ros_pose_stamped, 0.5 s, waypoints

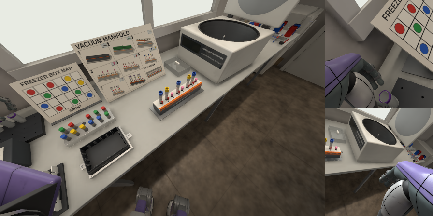R 358 -352 1114, 0 0 -100, 100 0 0, 96, tips 15 -12 123, 21 106 124, 4 106 125, -13 107 122. L 285 728 853, 0 0 -100, -97 -24 0, 36, tips 14 -21 125, 24 -72 125, 6 -72 126, -10 -40 66. Base. Head 12 54. Camera 174 15 1244, 57 12 -81, 21 -98 0
right_pose: {position: {x: 0.3580, y: -0.3519, z: 1.1141}, orientation: {x: 0.707, y: 0.707, z: 0.000, w: 0.000}}
right_gripper: {position: 0.0960}
right_thumb: {thumb_x: 0.0149, thumb_y: -0.0121, thumb_z: 0.1231}
right_index: {index_x: 0.0211, index_y: 0.1057, index_z: 0.1242}
right_middle: {middle_x: 0.0040, middle_y: 0.1063, middle_z: 0.1253}
right_ring: {ring_x: -0.0125, ring_y: 0.1067, ring_z: 0.1216}
left_pose: {position: {x: 0.2845, y: 0.7279, z: 0.8527}, orientation: {x: 0.789, y: -0.615, z: 0.000, w: 0.001}}
left_gripper: {position: 0.0356}
left_thumb: {thumb_x: 0.0144, thumb_y: -0.0213, thumb_z: 0.1248}
left_index: {index_x: 0.0236, index_y: -0.0718, index_z: 0.1253}
left_middle: {middle_x: 0.0064, middle_y: -0.0721, middle_z: 0.1255}
left_ring: {ring_x: -0.0099, ring_y: -0.0404, ring_z: 0.0659}
base: {forward: 0.0000, left: 0.0000, turn_left: 0.000}
head: {pan: 0.208, tilt: 0.948}

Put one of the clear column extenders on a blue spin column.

right_thumb: {thumb_x: 0.0149, thumb_y: -0.0120, thumb_z: 0.1231}
right_index: {index_x: 0.0211, index_y: 0.1056, index_z: 0.1243}
right_ring: {ring_x: -0.0126, ring_y: 0.1067, ring_z: 0.1216}
left_pose: {position: {x: 0.2841, y: 0.7288, z: 0.8370}, orientation: {x: 0.789, y: -0.615, z: 0.000, w: 0.002}}
left_gripper: {position: 0.0348}
left_thumb: {thumb_x: 0.0149, thumb_y: -0.0233, thumb_z: 0.1248}
left_index: {index_x: 0.0236, index_y: -0.0708, index_z: 0.1253}
left_middle: {middle_x: 0.0063, middle_y: -0.0706, middle_z: 0.1255}
left_ring: {ring_x: -0.0099, ring_y: -0.0405, ring_z: 0.0654}
head: {pan: 0.211, tilt: 0.947}
